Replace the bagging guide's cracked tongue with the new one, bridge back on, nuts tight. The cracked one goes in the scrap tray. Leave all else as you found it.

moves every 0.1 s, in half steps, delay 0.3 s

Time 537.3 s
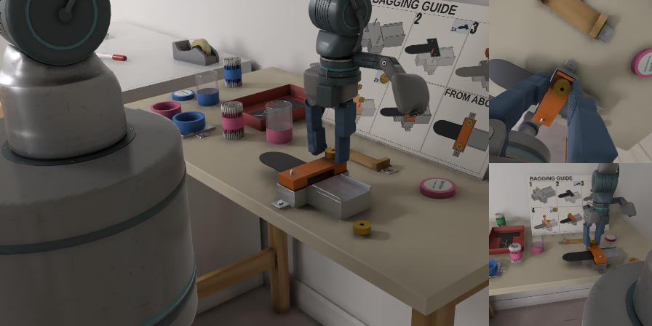C524 R534617513500600500576500435035e500466493

R500498514501388498500
R497496515501382498500
R494496515500382500500
R493498514500384500500
R488498511500384500500
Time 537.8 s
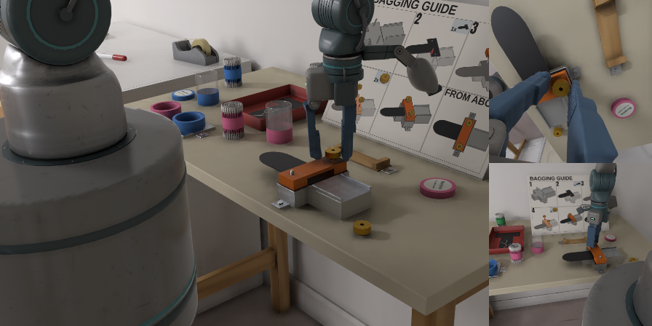C524 R535617515500600500600500508035e500466494

R484498509502382501500
R484498506502382501500
R483498503502384501500
R483496500500384500500
R483498496500384500500
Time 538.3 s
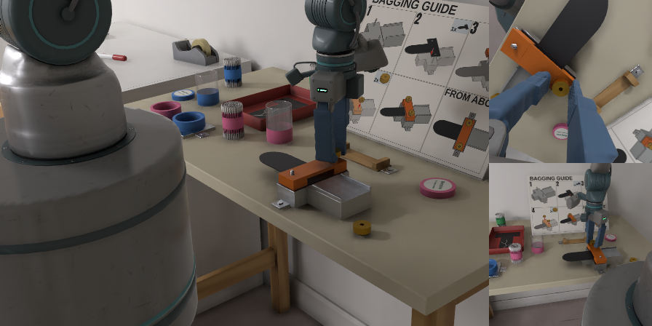C524 R533617519500600500537500593035e498466496

R483498493500382500500
R485498490502382501500
R487498486500382500500
R491498484500384500500
R494496484499384502500
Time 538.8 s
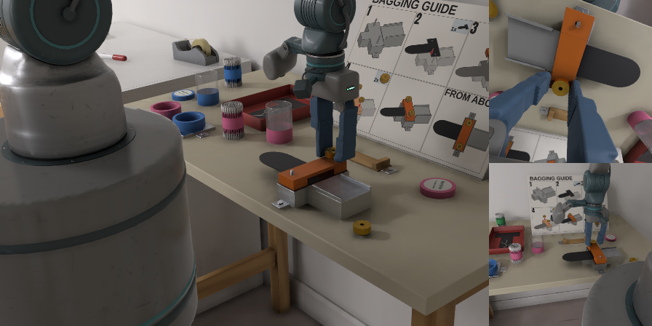C524 R528617518501600500434500575035e496465497

R498496482499384502500
R503498482498382499500
R504498483498382499500
R506498487500382500500
R510498490500384500500
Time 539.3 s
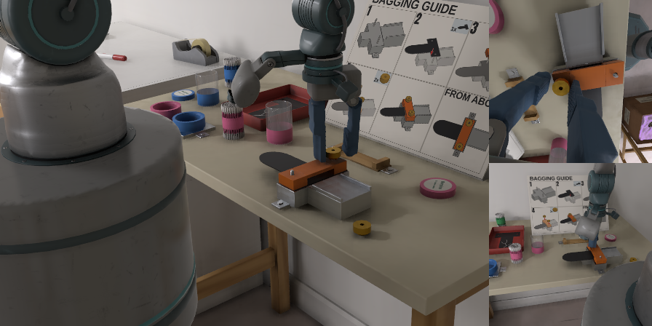C524 R527617514500600500403500475035e497464494

R513498492498384499500
R515498496498382499500
R513500499498396499500
R508500503501420498500
R502498504501450498480
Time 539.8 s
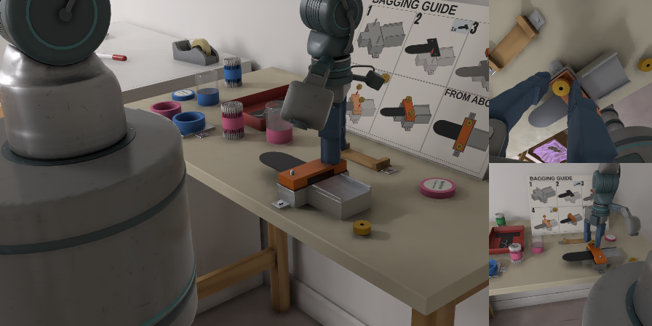C524 R530617511500600500480500402035e498464492

R501496503498478499500
hold
hold
hold
hold
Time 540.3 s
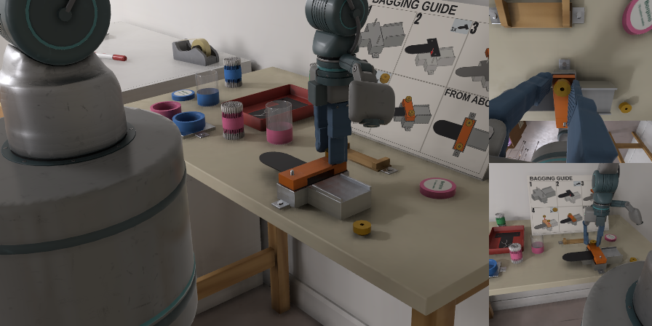C524 R532617512500600499532500405027e499465492

R496498499503514499500
R494498498503538499500
R491498499502566501500
R487498501502594501500
R486498503502612501500
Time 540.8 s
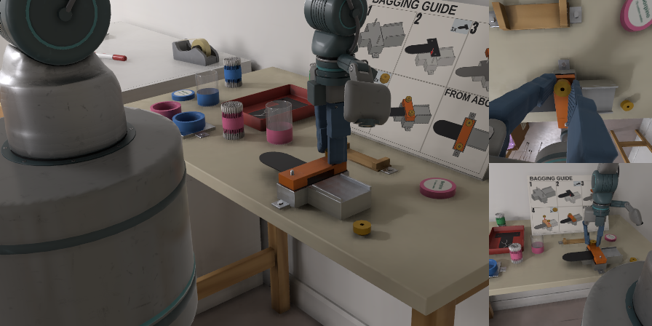C524 R532617512500600500524500403026e499465493

R487498505502616501500
R487498508502618501500
R489498509502618501500
R492498512503616499500
R494498513503616499500
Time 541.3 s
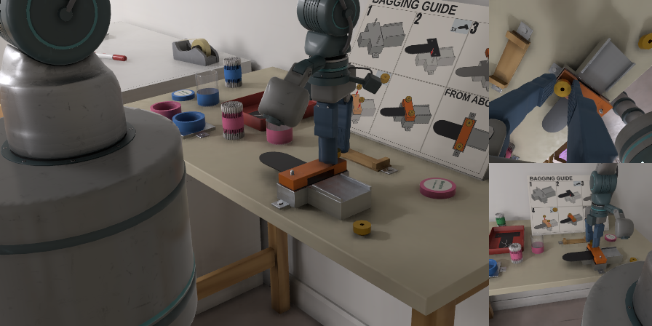C524 R529617513500600499436500423026e498465493

R496498512503618499500
R501498513503618499500
R502498511501616498500
R505498511501616498500
R509498508501618498500
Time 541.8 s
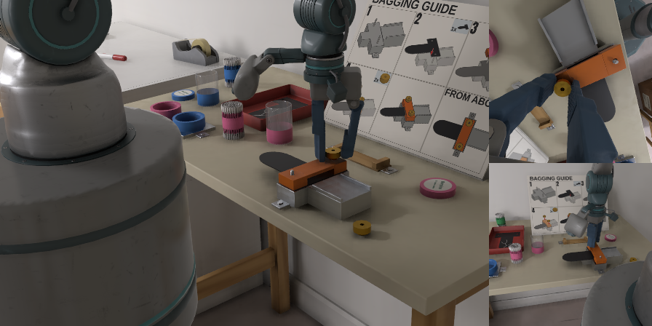C524 R528617516500600499403500524026e497465495

R510498507501618498500
R511498502501616498500
R510498500501616498500
R511498498499616497500
R511498495499618497500
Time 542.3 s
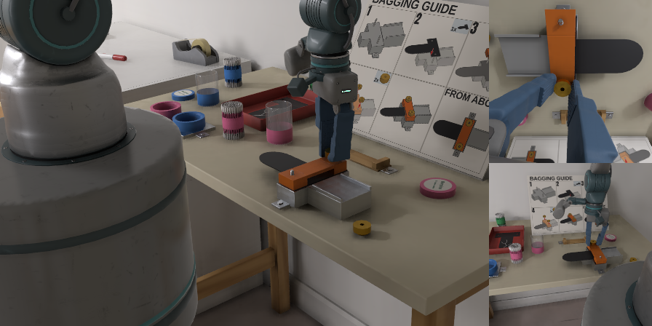C524 R530617518499600500478500598026e497466496

R508498491498618499500
R507498490498616499500
R504498488498616499500
R502498487498616499500
R499498487498618499500
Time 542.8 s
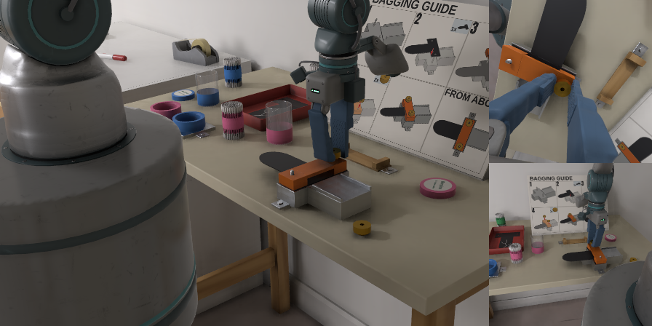C524 R534617517500600501578500563026e499467495

R495498487500618500500
R494498488499604502500
R494498491499580502500
R495498494499550502500
R497498498499522502500
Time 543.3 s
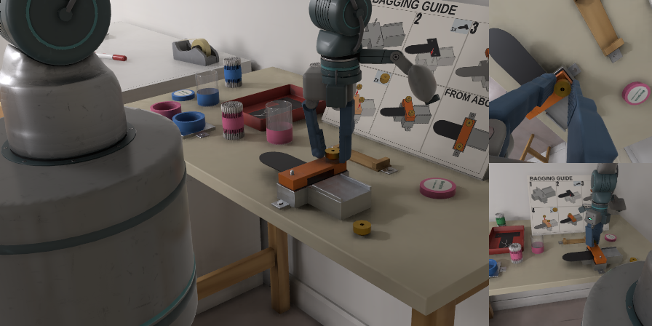C524 R534617514501600501592500460026e500466493

hold
hold
R498498499500500500510
R498498499500500500509
hold
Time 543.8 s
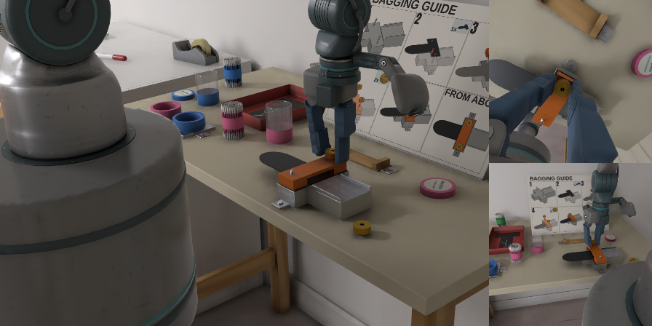C524 R534617513500600500575500434026e500466493

hold
R497496501500496500500
R502496501500476500500
R505494503500450500500
R504496508500418500500
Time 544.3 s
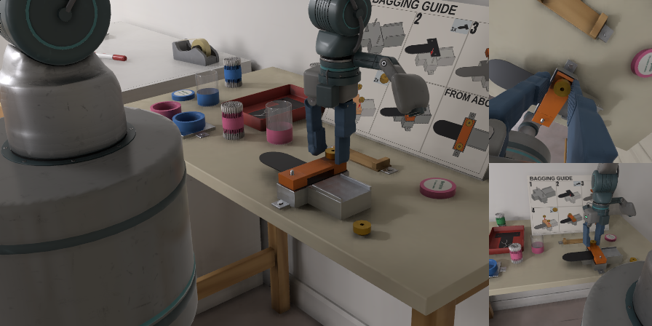C524 R534617513500600500575500434035e500466493

R503498514500394500500
R499498516501384498500
R497496515501382498500
R494496513500382500500
R489498512500384500500
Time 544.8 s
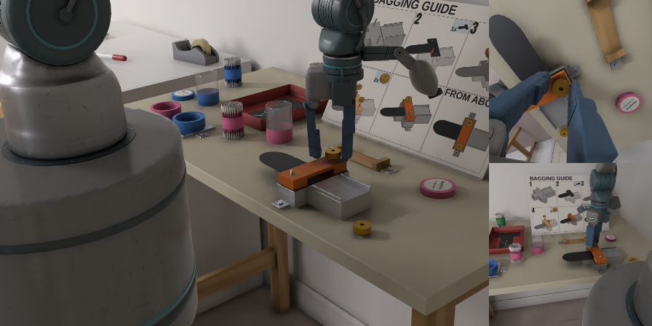C524 R535617515500600500600500497035e500466494

R486498510502384501500
R484498509502382501500
R484498506500382500500
R482498502500384500500
R482496497502384501500
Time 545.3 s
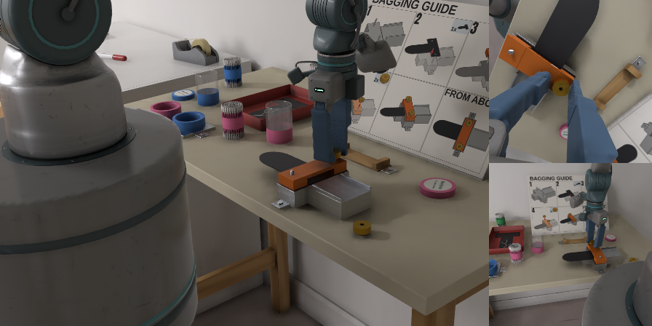C524 R533617519500600500547500588035e498466496

R483498493502382501500
R485498490500382500500
R486498488500384500500
R490498486500384500500
R494498484500382500500
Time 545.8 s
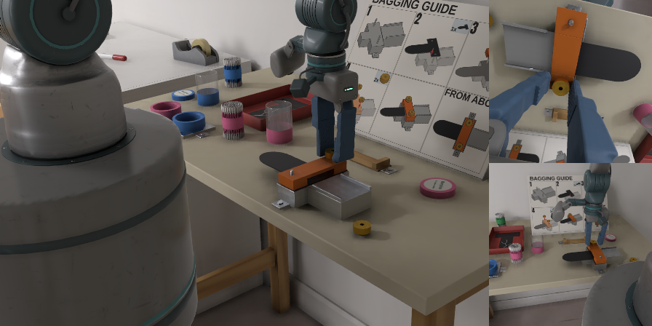C524 R529617518500600500442500582035e497465496

R495498482497382501500
R500496483497382501500
R503498485500382500500
R506498485500384500500
R509498487498384499500
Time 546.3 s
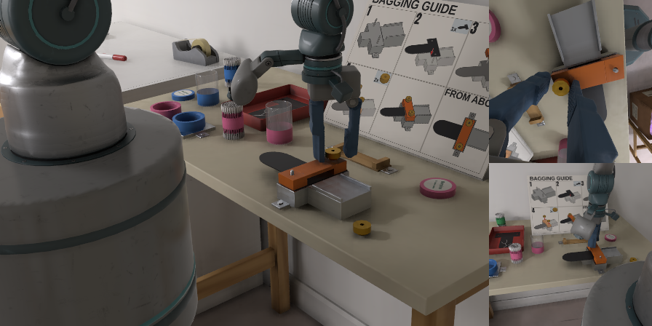C524 R527617514500600500401500485035e496464495

R511498491498382499500
R512498494498382499500
R514498497500386500500
R511498502500408500500
R507498505499434497480
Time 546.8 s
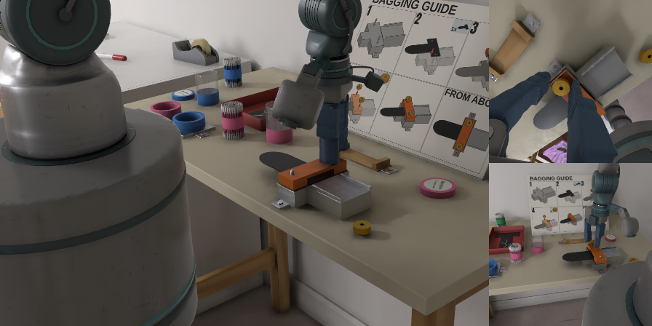C524 R530617511500600500470500405035e498464492

R501498503499464497500
hold
hold
R497498501500506500500
R496498499502526501500
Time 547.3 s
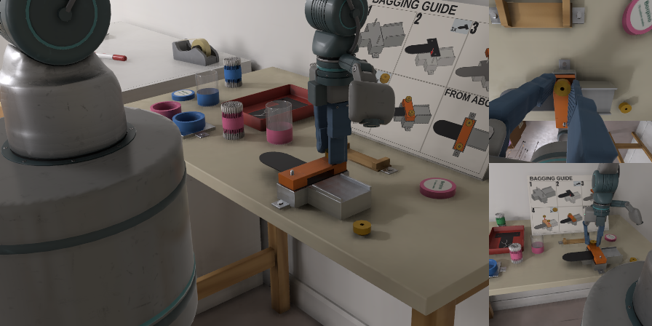C524 R532617512500600500533500406026e499465492

R493498500503550499500
R488498499503582499500
R486498503502606501500
R485498504502616501500
R487498505502616501500
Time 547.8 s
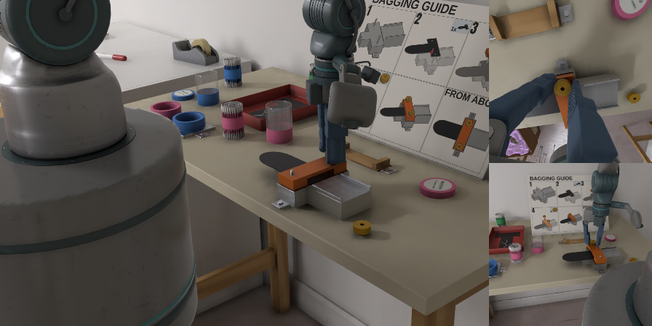C524 R531617512501600500506500400026e499465493

R489498509502616501500
R490498510502618501500
R492498512503618499500
R495498514503618499500
R498498513503616499500
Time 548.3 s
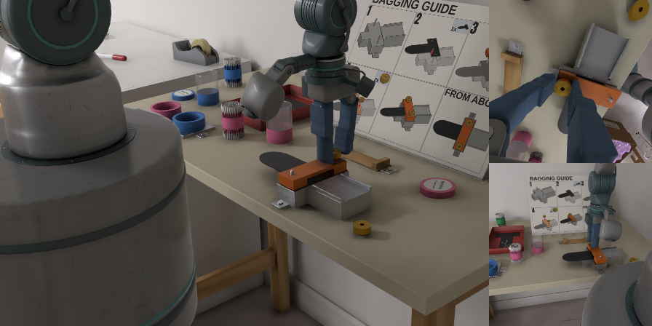C524 R528617513500600499414500448026e497465494

R501498513503616499500
R505498511503618499500
R506498509502618497500
R507498507502616497500
R509498504501616498500
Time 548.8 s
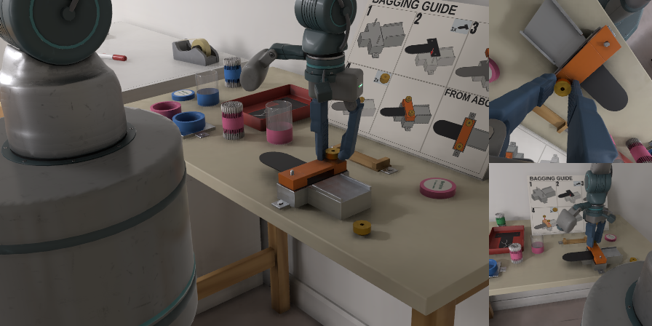C524 R528617517499600499416500554026e497465496

R511498502501618498500
R510498500501618498500
R509498497501616498500
R509498494499616497500
R508498491498618499500
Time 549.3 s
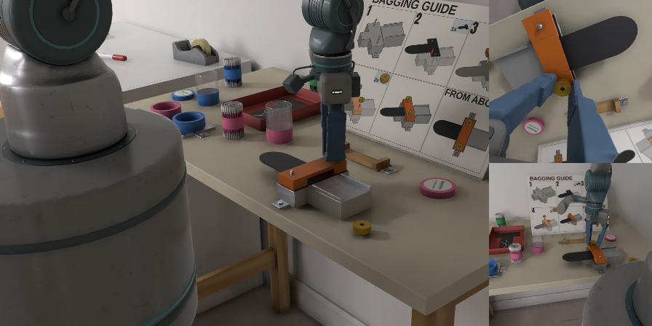C524 R532617518499600500511500599026e498466496

R505498489498618499500
R504498488498616499500
R499498487498616499500
R497498486498618499500
R495498487500614500500
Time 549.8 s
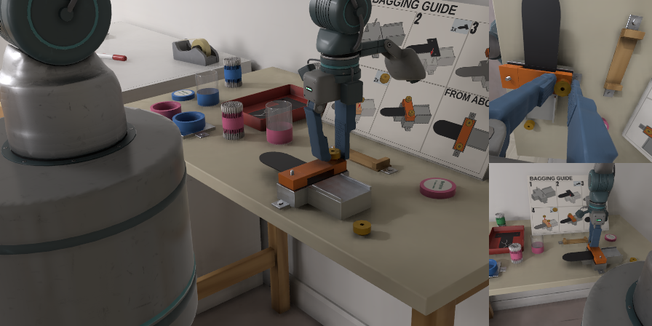C524 R534617516500600500594500535026e499467495

R494498491500592500500
R495498494499566502500
R495498497499536502500
hold
hold
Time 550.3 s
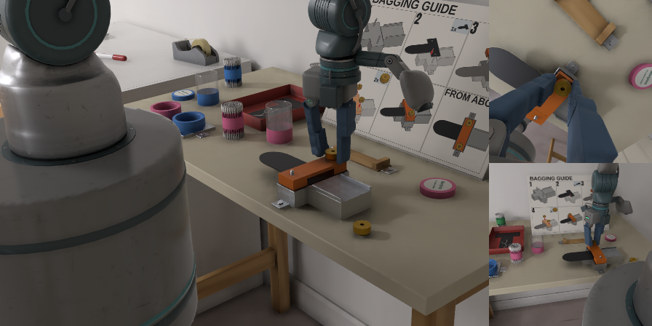C524 R534617513501600501582500442026e500466493

hold
R498498499500500500510
R498498499500500500509
hold
hold
R500496500500488500500
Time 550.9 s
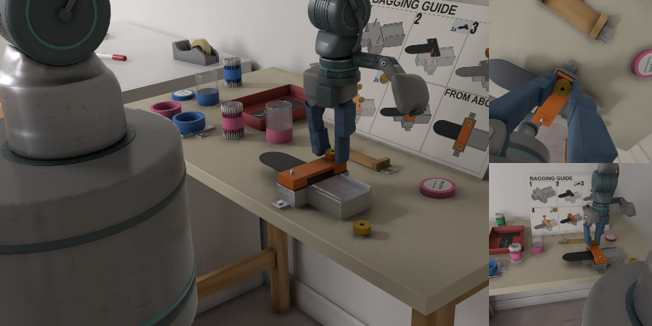C524 R534617513500600500575500434026e500466493

R503496502500468500500
R504496505500442500500
R504498508500416500500
R502498511500400500500
R498498513500396500500
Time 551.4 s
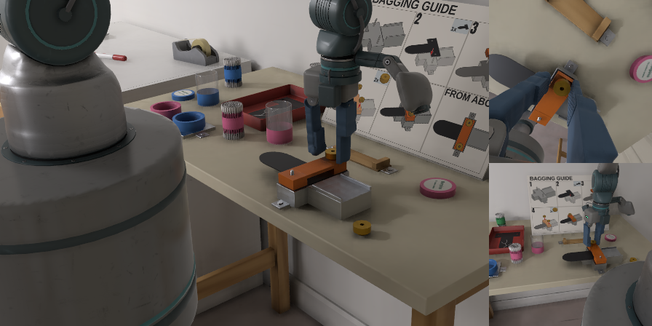C524 R534617513500600500582500443035e500466493

R495496514501396498500
R494496513501396498500
R492498512500396500500
R489498512500396500500
R487498508502396501500
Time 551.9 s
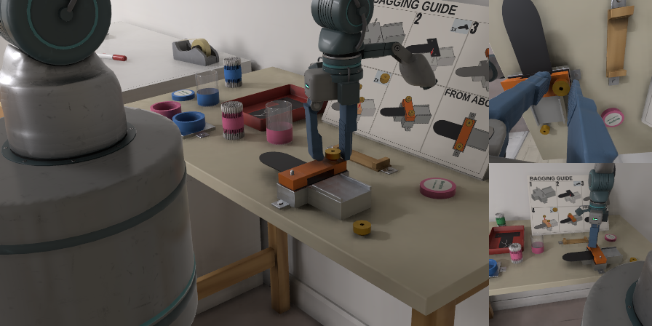C524 R535617516500600500596500528035e499467494

R485496504502396501500
R484498501500396500500
R483498500500398500500
R484498499500398500500
R485498494502396501500
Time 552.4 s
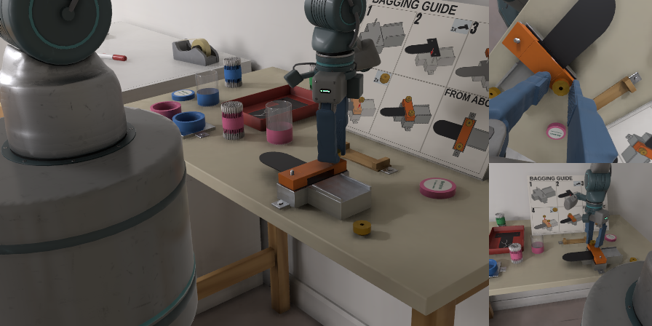C524 R532617519500600500529500596035e498466496

R488498492500408500500
R494498491500428500500
R495498494499454502480
R498498496
R498498499500498500500
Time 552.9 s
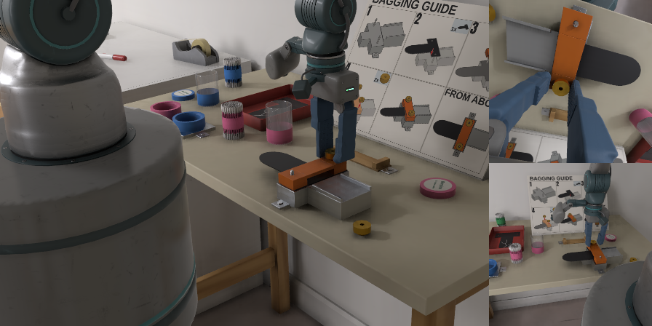C524 R529617518501600500440500580035e497465496

hold
hold
hold
R499498502500514500500
R501498503500536500500
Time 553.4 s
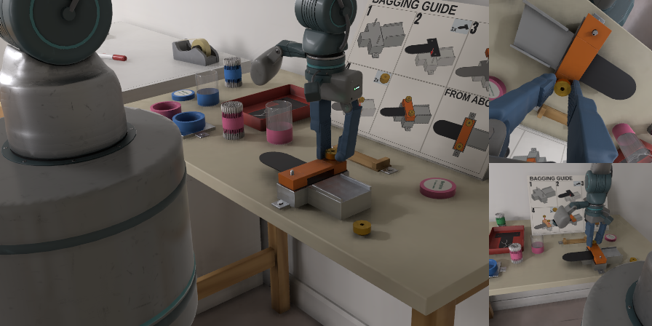C524 R529617517500600500424500565026e497465496

R504498505500564500500
R507498505500592500500
R509498504500608500500
R511498502498614499500
R510498500498614499500
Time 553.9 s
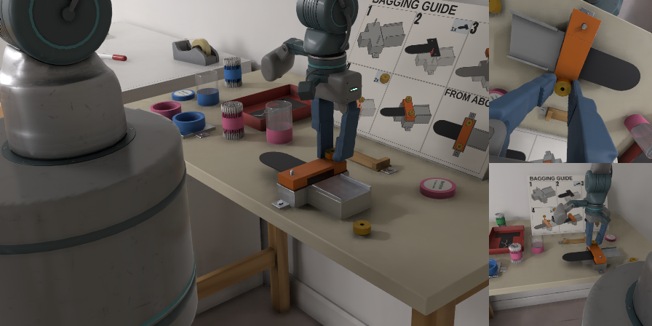C524 R529617518500600500444500583026e497466496

R509498497499614497500
R509498494498614499500
R507498490498614499500
R505498489498614499500
R504498488498614499500
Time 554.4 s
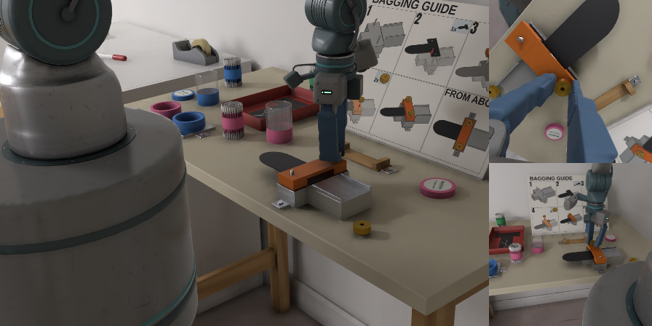C524 R533617518499600500545500589026e498467496

R501498488498600499500
R498498492498578499500
R497498493497560501500
R496498495499550502500
R496498495500544500500
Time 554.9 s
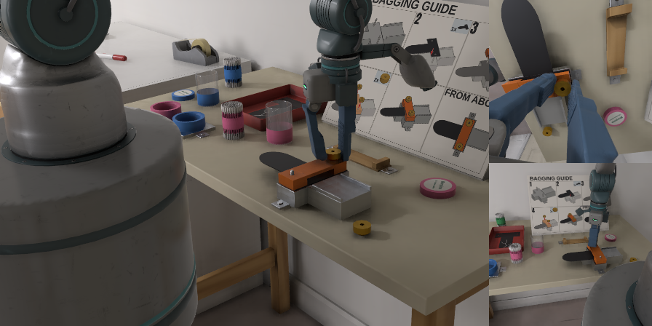C524 R534617515500600501600500507026e500466494

R496498495500542500500
R496498495500532500500
R495498497500516500500
hold
R497498498499502502500
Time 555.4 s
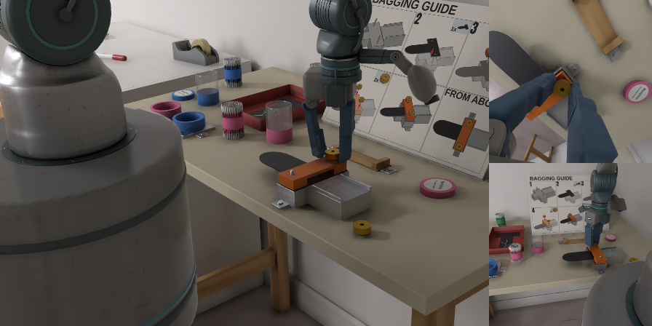C524 R534617514501600500593500463027e500466493

hold
hold
R498498499500502500510
hold
hold
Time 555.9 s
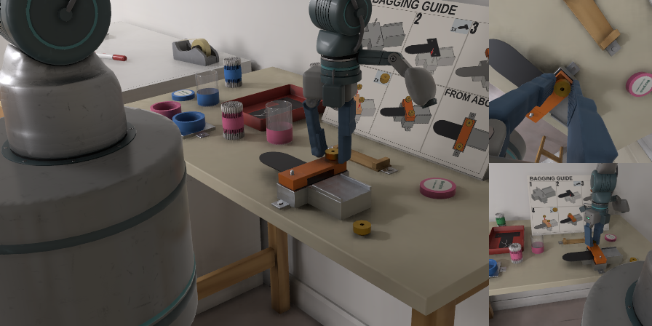C524 R534617514500600500590500457026e500466493

hold
hold
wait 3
R498486499
R501476498
R501474498500496500500
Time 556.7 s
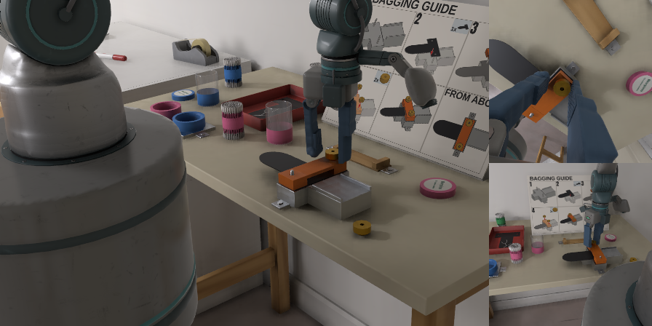C524 R534617514500600500590500456037e500466493

R501480498500490500500
R500482493500470500500
R499482484500446500503
R497484469500422500500
R497492454500404500500
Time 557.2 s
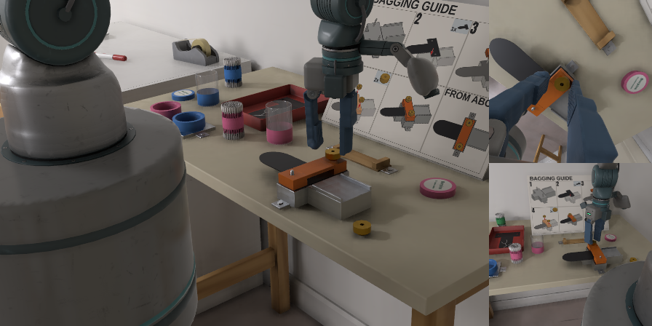C524 R535613513500600500591500459037e498463491

R497500444500396500500
R497506442500396500500
R496510439500396500500
R498514436500394500500
R497516434500394500500
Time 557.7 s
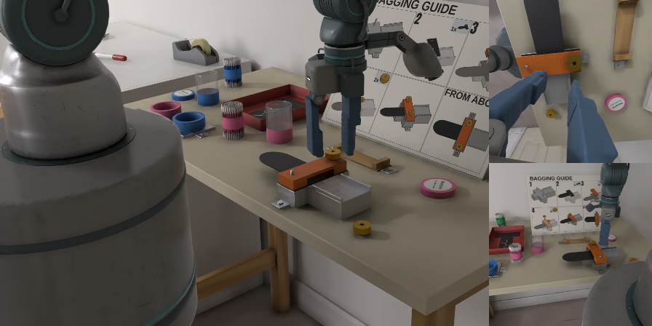C524 R535611506500600500597500523040e498460485

R495516436500396500500
R496518439500396500500
R497522444498396499500
R497526452498398499500
R497526462500406500500
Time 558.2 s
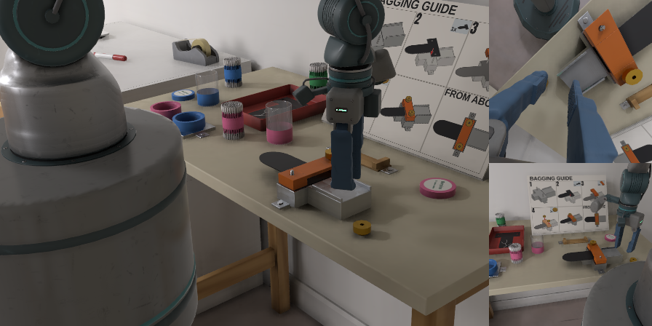C524 R534615487500600500525500597040e502461476

R497522476499430502500
R498516489498456499500
R498508496498478499500
hold
hold
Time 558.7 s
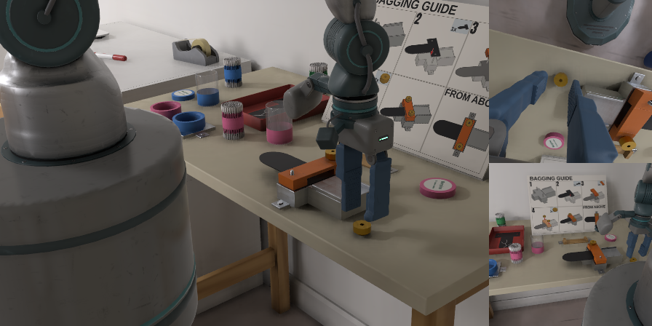C524 R534622475500600501443499582040e509466470

R497496501
hold
hold
R498512499
R497526498
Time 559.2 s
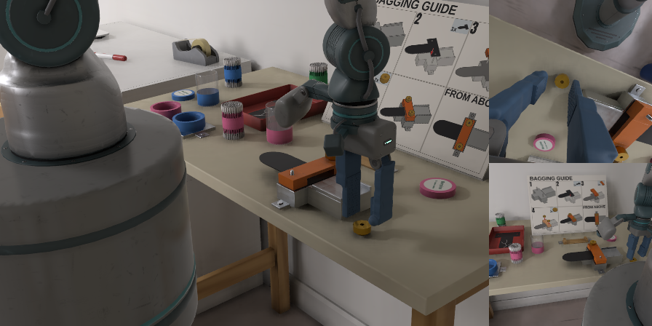C524 R534624475500600500435500576040e510467470

R499528497500502500500
R498522496
R498512496
R498504499500500500476
hold
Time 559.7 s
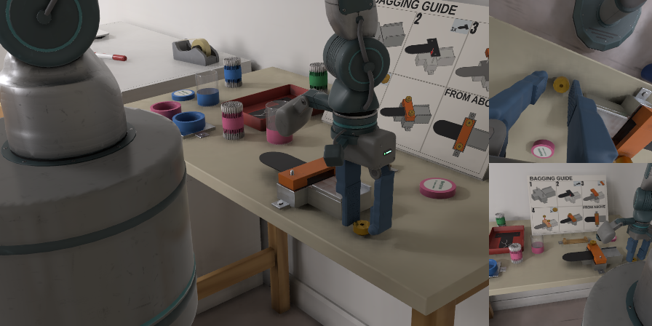C524 R534628475500600500435500576040e513471471

hold
hold
hold
R497494501500498500500
R497488501500494500500
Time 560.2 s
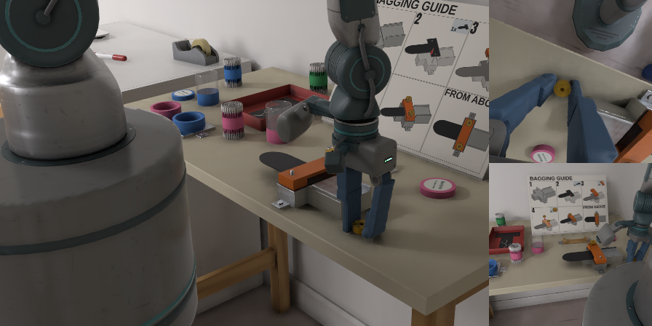C524 R534630474500600500436500577026e514472470

R497478501501478498500
R496470502501458498500
R492460504500434500500
R488452511499414502500
R482452519500404500500
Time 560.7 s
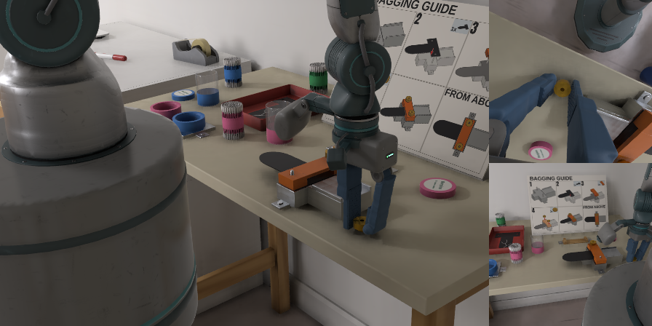C524 R534628474500600500430500571026e513470470

R476458525500400500500
R471464528498398499500
R466470535498398499500
R462476542499400502500
R459482545499400502500
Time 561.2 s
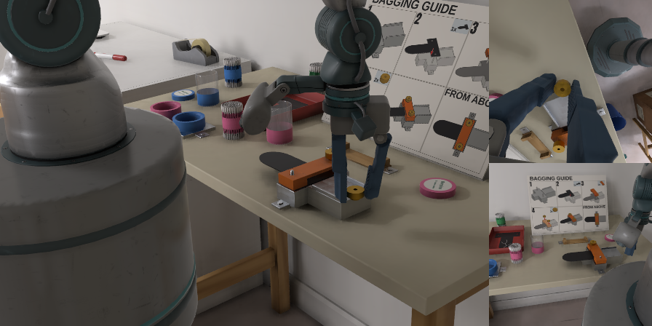C524 R531617478500600501400500500026e504461471

R458486546500398500500
R458490546503398499500
R459494542502400501500
R464500538500404500500
R472508530500416500500
